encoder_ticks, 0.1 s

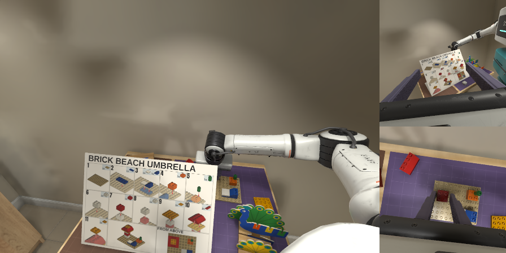R joints 52 65 -70 100 -128 75 85, 483 -429 55, 23 -24 -94, -72 -69 0, 40. L joints 4 42 34 111 123 -93 134, 378 271 378, 27 -95 -16, -96 -28 4, 128. Torso joints 389. Base. Head -37 32. Camera 142 -54 620, 68 -51 -53, -60 -80 0
2636,2790,1253,3188,590,2905,3017,40,2091,2523,2436,3314,3452,992,3575,128,389,0,0,2048,1628,2413

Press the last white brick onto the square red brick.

2670,2810,1276,3223,624,2955,2999,40,2091,2523,2436,3314,3452,991,3575,128,389,0,0,2048,1628,2413
